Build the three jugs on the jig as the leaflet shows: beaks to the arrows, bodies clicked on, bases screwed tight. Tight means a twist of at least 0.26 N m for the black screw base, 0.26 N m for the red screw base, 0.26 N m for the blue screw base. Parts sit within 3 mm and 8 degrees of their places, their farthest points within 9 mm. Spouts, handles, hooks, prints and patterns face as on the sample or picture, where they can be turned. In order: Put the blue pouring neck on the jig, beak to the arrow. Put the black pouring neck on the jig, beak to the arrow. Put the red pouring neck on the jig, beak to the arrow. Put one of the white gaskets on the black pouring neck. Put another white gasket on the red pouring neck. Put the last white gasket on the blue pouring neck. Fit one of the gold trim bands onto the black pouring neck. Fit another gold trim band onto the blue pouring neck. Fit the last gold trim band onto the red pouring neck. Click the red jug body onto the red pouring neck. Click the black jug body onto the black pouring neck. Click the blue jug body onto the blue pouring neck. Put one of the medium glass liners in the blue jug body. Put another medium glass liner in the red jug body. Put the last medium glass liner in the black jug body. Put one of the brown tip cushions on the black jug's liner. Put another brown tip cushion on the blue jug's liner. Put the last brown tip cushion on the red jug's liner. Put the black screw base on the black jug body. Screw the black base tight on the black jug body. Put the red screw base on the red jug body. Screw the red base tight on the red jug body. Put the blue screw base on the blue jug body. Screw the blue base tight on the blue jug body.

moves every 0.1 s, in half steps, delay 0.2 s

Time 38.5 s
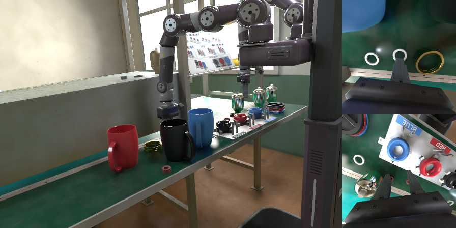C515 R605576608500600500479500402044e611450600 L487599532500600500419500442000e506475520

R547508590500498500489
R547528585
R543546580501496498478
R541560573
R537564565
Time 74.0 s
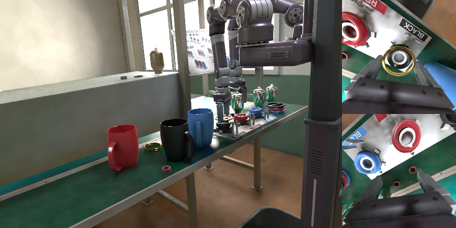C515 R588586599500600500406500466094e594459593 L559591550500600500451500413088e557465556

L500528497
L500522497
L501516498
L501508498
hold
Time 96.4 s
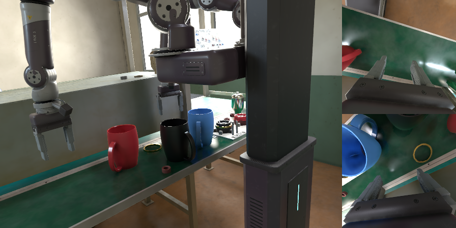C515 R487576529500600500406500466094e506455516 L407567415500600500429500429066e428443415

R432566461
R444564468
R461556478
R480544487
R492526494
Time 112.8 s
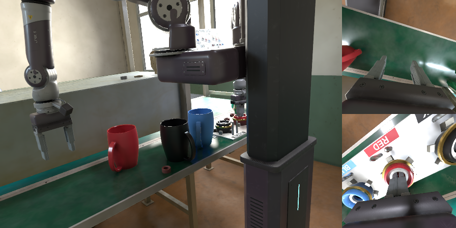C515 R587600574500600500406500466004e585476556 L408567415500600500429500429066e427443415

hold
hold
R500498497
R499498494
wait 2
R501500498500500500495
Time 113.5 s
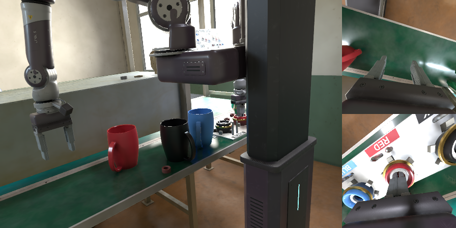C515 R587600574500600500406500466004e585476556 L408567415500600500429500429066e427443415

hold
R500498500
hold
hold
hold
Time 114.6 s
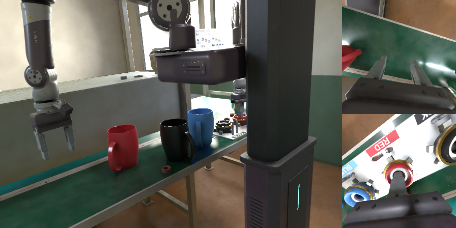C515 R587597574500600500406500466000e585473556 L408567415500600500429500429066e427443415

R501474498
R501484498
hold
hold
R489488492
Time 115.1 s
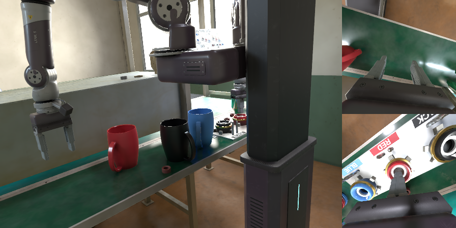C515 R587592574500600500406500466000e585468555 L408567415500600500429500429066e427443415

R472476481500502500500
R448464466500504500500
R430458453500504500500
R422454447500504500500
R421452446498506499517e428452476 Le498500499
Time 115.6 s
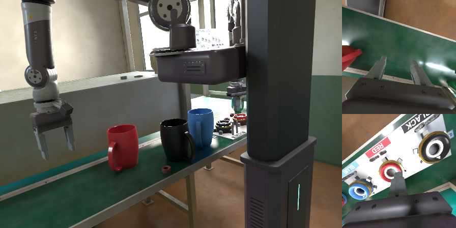C515 R577586568500600501405500468000e577460555 L408567415500600500429500429066e427443415

R420452447498506499500e426452459 Le498500499
R418452446499506502508e427454448 Le498500499
R418452446499506502500
R418454449499506502504
R415462447499506502500
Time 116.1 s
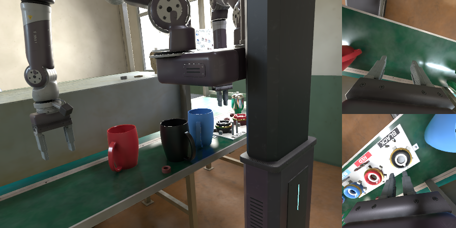C515 R557575554500600501404501472021e561449548 L408567415500600500429500429066e427443415

R413470445499506502504
R411480446497506500500
R409486445499506502504
R407490443499506502500
R407492443499506502504
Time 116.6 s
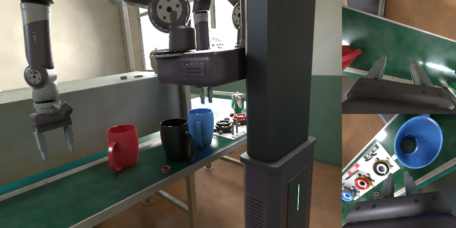C515 R531567538501600501402501478033e536440531 L408567415500600500429500429066e427443415

R407494443499506502500
R414492448499506502500
R444494468
hold
hold
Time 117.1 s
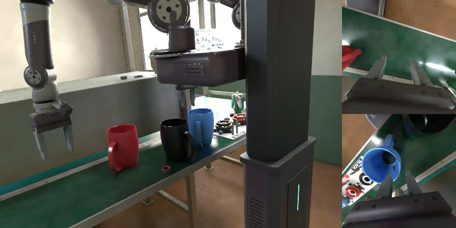C515 R511565524501600501401501483037e518439520 L407567415500600500429500429066e427443415

hold
hold
hold
hold
Re510502493
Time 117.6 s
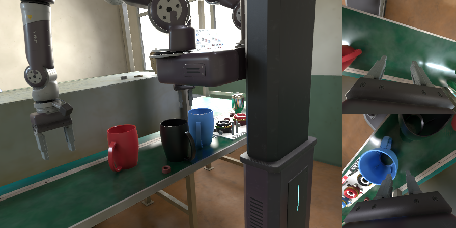C515 R509565524500600500401500483037e517439519 L408567415500600500429500429066e427443415

Re518504486
Re528506479
R496498495500502500504e498500493
R465498474500504500500
R430496453500504500505
R413494443501506498500e503518410 Le500502500
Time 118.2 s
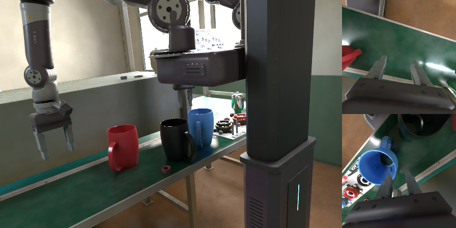C515 R509565524500600500401500484041e516439519 L408567415500600500429500429066e427443415

R406492442501506498504e511522408 Le503502500
R405488437502508497500
R405484437503508500504
R409492437500506500500
R409494442499506502504
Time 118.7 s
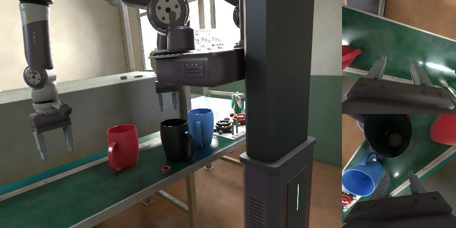C515 R487564510500600500401500489050e510442501 L407567415500600500429500429066e427443415

R409494442499506502500
R410494440499506502504
R411494439499506502500
R414496441499506502504
R424502448499506502500
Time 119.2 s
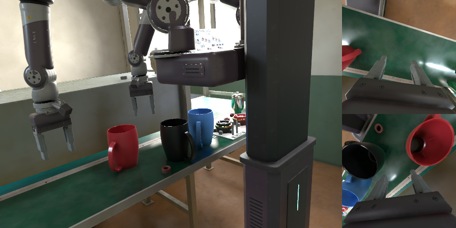C515 R459563492501600501400501495062e500451486 L407567415500600500429500429066e427443415

R437510458
R460518473498502503500
R481524486
R495516494
hold
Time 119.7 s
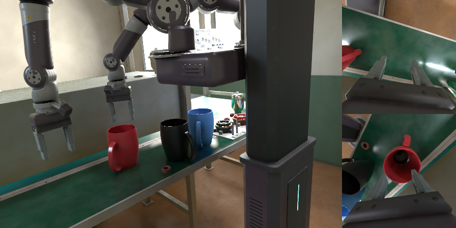C515 R442565482500600500400500499066e495463480 L407567415500600500429500429066e427443415

hold
R503498500500500500500
hold
hold
hold
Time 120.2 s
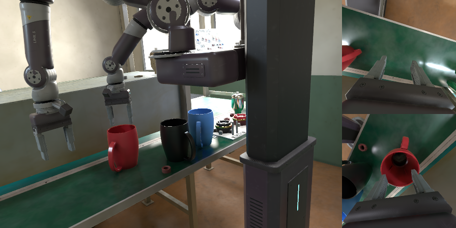C515 R442567481500600500400500499066e495464480 L408567415500600500429500429066e427443415

hold
R506498499
R507498500
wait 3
R496518495
R493536490
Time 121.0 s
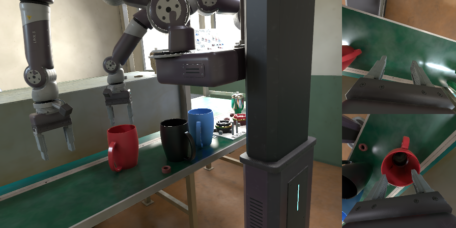C515 R442567481500600500400500499066e495464480 L407567415500600500429500429066e427443415

R496542492
R500536497
R503530500
R504522501
hold
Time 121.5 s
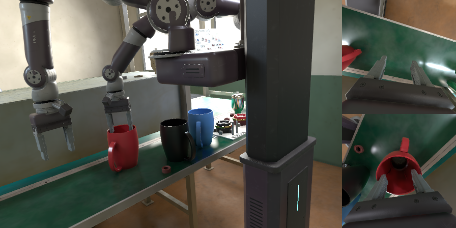C515 R441576480501600500400501499066e494474479 L407567415500600500429500429066e427443415

R503502500
hold
hold
R503496500500500500522
hold
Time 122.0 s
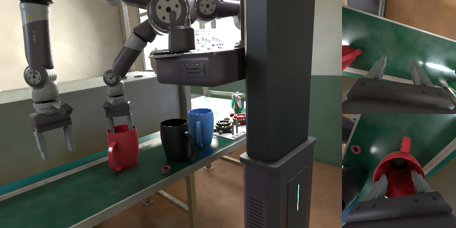C515 R441578480500600500400500499066e494475479 L407567415500600500429500429066e427443415

hold
hold
hold
R503486500
R506470502
R514444508502498501500
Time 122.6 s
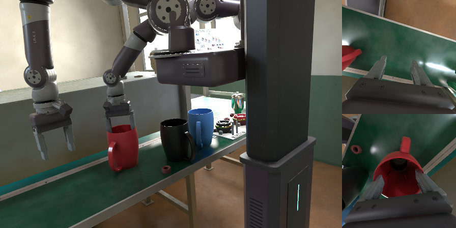C515 R441578480500600500400500499086e494475479 L407567415500600500429500429066e427443415

R526422515500494500500
R539408524500492500500
R550406530500490500500
R553404532500490500500
R555404533498490499500
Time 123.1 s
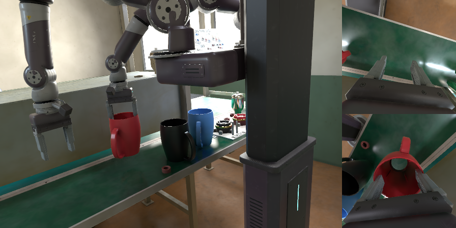C515 R446563483500600500400500496086e497458481 L407567415500600500429500429066e427443415

R560408537500488497500
R564418541501486498500
R577442547500484500500
R589464554498482499500
R596482559500480497500
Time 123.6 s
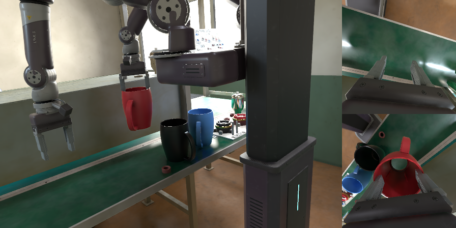C515 R460539492499600500401499485086e510433486 L407567415500600500429500429066e427443415

R596492562501480498500
R597496560501480498500
R597498560501480498500
R596498559501480498500
R597498560500480500500
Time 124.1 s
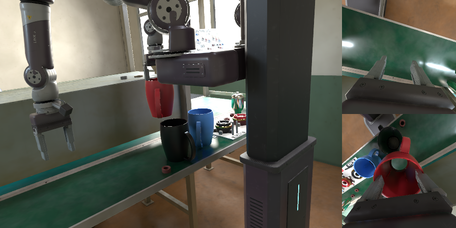C515 R485535508499600500405499467086e524421495 L408567415500600500429500429066e427443415

R597498560498480499500
R596498562501480498500
R597498560501480498500
R596498559501480498500
R596498559501480498500
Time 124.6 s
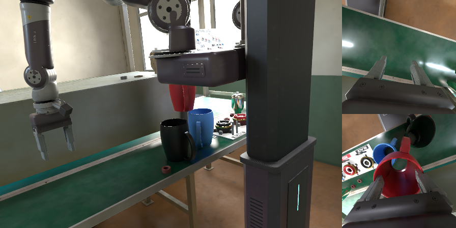C515 R510535524499600500413499450086e537417504 L408567415500600500429500429066e427443415

R597498560501480498500
R596498562500480500500
R596500562500480500500
R596506562501480498500
R596512562501480498500
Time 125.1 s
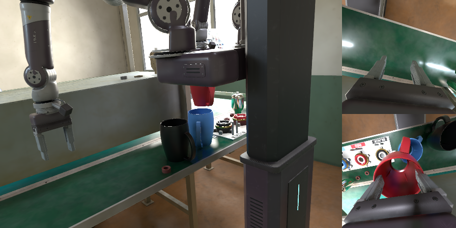C515 R537535542499600499425499433086e554416515 L408567415500600500429500429066e427443415

R594520558501482498500
R591528558501482498500
R591532558501480498500
R593534559501480498500
R594534558501482498500
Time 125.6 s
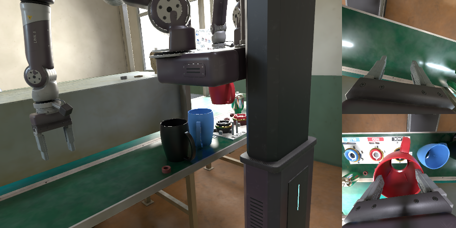C515 R561540558499600499439499421086e568422527 L408567415500600500429500429066e427443415

R591534555501482498500
R578536549501484498500
R563538539503488500500
R541536526503492500500
R522530511501496498500
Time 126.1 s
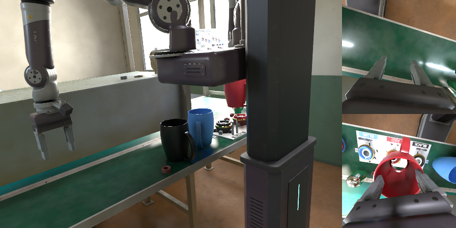C515 R582549571499600499451499413086e579432536 L408567415500600500429500429066e427443415

R508516503
hold
hold
hold
hold
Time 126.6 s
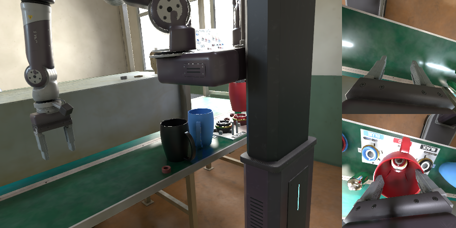C515 R588556575500600500455500411086e582438540 L408567415500600500429500429066e427443415

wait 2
R500512497
R498526496
R498528496
R501522498
R502520497
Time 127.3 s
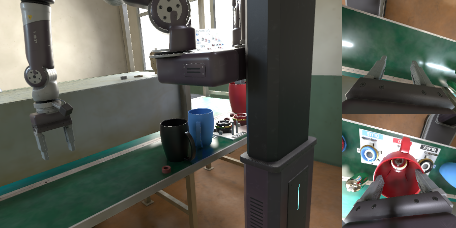C515 R587559574500600500454500411086e582440542 L408567415500600500429500429066e427443415

R501518498
R501516498
R500514497
hold
R501500498
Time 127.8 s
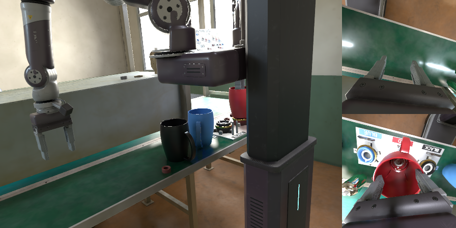C515 R587565574500600500455500411086e583445544 L408567415500600500429500429066e427443415

hold
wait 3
R500500497
hold
hold
hold
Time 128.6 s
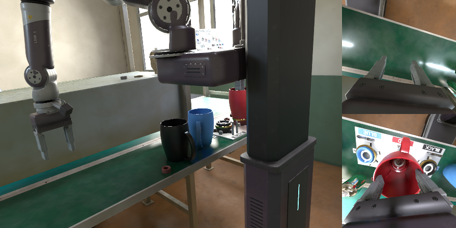C515 R587566574500600500454500411086e583446544 L408567415500600500429500429066e427443415

R500510497
R500520497
R501526496
R501532498
R502534501
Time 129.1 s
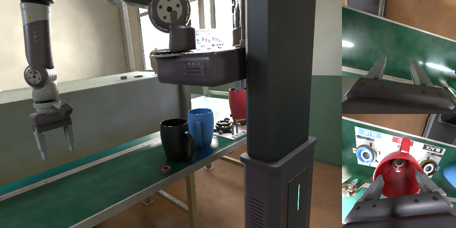C515 R587566574500600501455501411086e583447544 L408567414500600500429500429066e427443415

R501530498
R501516498
R501502498
R501490498
R501480498
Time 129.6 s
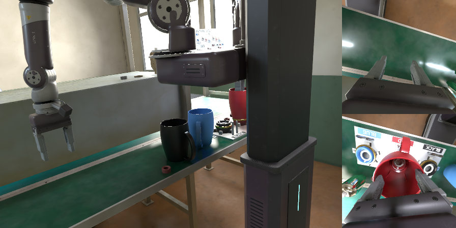C515 R587567574500600501455501411086e583447544 L408568414500600500429500429066e427443415

R501480498
hold
hold
hold
hold
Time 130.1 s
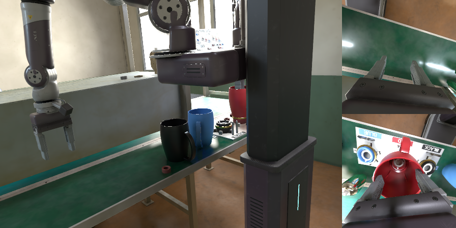C515 R587564574500600500455500411086e583445543 L408567415500600500429500429066e427443415

R500504500
R503508500
R503512500
R501512498
R501506498
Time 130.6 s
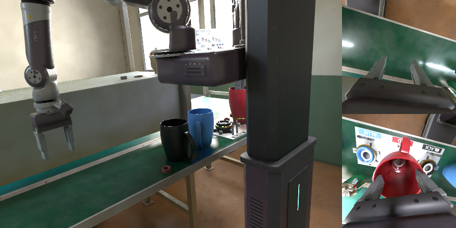C515 R587566575500600500455500411086e583446544 L408567415500600500429500429066e427443415

hold
hold
hold
R501504498500500500490
R501504498500500500490
R501504498499500502491
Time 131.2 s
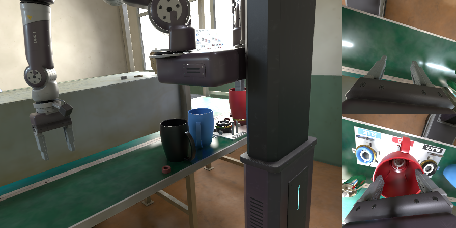C515 R587566574500600500454500411086e583447544 L408567415500600500429500429066e427443415

hold
hold
hold
R500496493 L492498501
R500480493 L471496506
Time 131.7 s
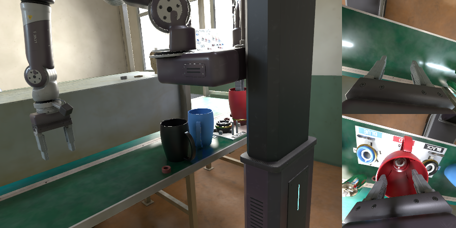C515 R587566575500600501454501411068e583447544 L408567415500600500429500429066e427443415

R501460496 L460496510
R501446496 L466496509
R498448506500500500500 L479496504
R494460521 L492496501
R488476543500502500493 L497498500
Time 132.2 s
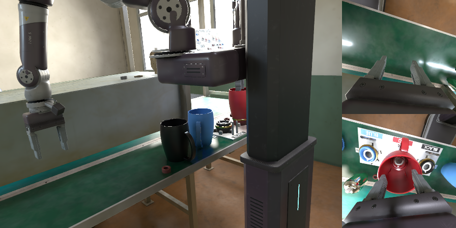C515 R587559575500600500454500411068e583441542 L401567417500600500429500429066e426445417

R479492569500504500500
R473502582500504500493
R471506588500504500500
R473514582500504500493
R477528570
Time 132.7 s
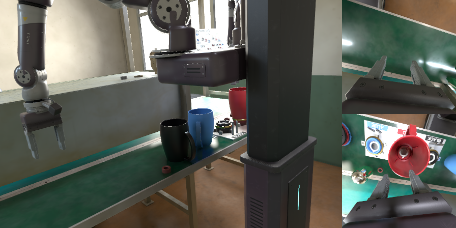C515 R582554591500600500452500412054e578445547 L399567418500600500429500429066e426445417

R484542551502502501493
R492552527
R497550510
R500538503
R501522498
